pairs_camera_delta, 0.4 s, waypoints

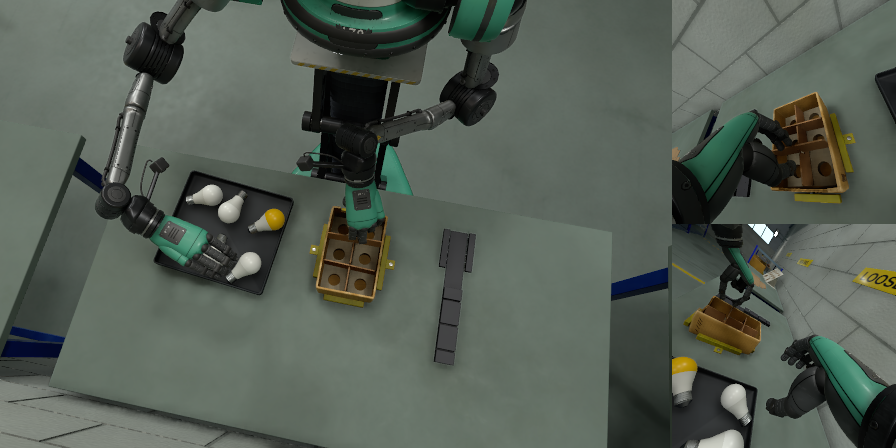R -244 60 936, 34 43 84, 83 29 -48, 64, tips 15 7 125, 21 86 126, 4 87 125, -12 87 122, -28 89 109. L 41 1 1000, 1 28 96, -16 -95 28, 22, tips 15 -29 124, 24 -65 126, 7 -65 125, -10 -40 66, -22 -39 60. Base. Camera 1941, -1 -29 -96

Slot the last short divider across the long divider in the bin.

R: position x=+0 y=+0 z=+0 grip=+1 thumb thumb_x=+0 thumb_y=-1 thumb_z=+0 index index_x=+0 index_y=+0 index_z=+0 middle middle_x=+0 middle_y=+0 middle_z=+0 ring ring_x=+0 ring_y=+0 ring_z=+0 little little_x=+0 little_y=+1 little_z=+0 | L: position x=+0 y=+7 z=+18 rotation rx=-0.5 ry=+0.5 rz=-0.1 grip=+1 thumb thumb_x=+0 thumb_y=+0 thumb_z=+0 index index_x=+0 index_y=-1 index_z=+0 middle middle_x=+0 middle_y=+0 middle_z=+0 ring ring_x=+0 ring_y=+0 ring_z=+0 little little_x=+0 little_y=+0 little_z=+0 | base forward=+0 left=+0 turn_left=+0.0
